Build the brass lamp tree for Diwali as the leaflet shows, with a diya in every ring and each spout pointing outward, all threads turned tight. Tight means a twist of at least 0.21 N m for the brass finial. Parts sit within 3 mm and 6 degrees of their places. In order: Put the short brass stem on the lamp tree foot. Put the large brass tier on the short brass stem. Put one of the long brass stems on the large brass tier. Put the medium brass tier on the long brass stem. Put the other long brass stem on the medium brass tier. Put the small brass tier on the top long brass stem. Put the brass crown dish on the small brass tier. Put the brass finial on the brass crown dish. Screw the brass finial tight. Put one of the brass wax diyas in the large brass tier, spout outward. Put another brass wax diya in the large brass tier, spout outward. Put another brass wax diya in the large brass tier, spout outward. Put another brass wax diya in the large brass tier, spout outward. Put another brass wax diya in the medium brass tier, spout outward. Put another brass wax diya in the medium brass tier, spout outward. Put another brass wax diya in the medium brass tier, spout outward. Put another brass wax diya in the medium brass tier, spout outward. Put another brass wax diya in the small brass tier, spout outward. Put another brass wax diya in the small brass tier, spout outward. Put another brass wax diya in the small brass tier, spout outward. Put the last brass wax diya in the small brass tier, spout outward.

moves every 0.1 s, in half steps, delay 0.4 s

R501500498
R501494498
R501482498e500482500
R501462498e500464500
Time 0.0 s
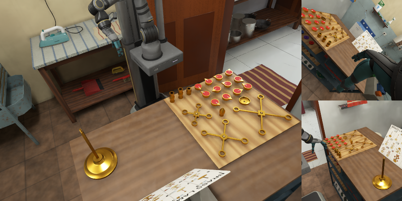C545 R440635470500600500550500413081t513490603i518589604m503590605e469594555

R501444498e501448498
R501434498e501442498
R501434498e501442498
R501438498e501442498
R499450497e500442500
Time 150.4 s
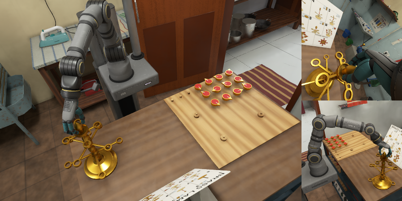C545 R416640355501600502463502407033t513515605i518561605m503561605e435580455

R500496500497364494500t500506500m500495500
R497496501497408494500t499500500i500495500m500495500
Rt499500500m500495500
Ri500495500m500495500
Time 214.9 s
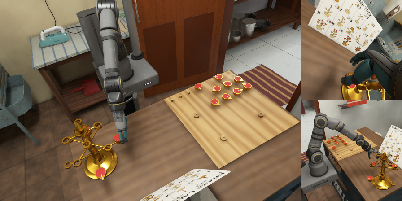C545 R454673366499600500507500400049t513509605i518570605m504570606e445581456

R604504576501448498500
R601508585501448498500
R597512592501448498500
R596516598500448500500
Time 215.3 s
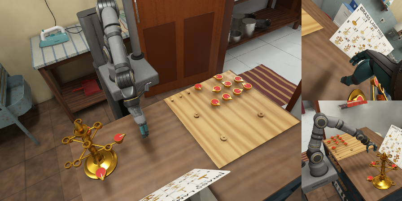C545 R470670368499600500531500405049t513509605i518570605m504570606e445580457

R595520605500448500500
R594520606500448500500
R592522610501448498500
R592522610501448498500
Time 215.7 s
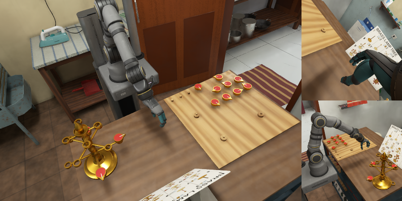C545 R488671382499600500558500419049t513509605i518570605m504570606e443579460

R591524612503448499500e518502497
R591524612503448499500e523506492
R590526613503448499500
R590526613501448498500
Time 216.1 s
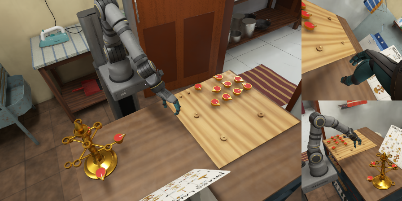C545 R503674398499600499578500438049t513509605i518570605m504570606e444579462

R587528614501448498500
R587528614501448498500
R586532616501448498500
R582536618500448500500
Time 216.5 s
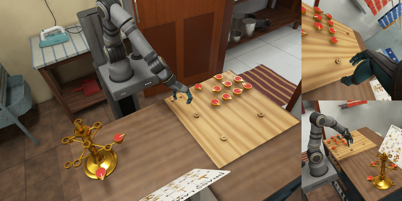C545 R515677413499600500591501459049t513509605i518570605m504570606e447580461

R578540618501450498500
R571544614500454500500
R558550593501462498500
R543550570501472498500
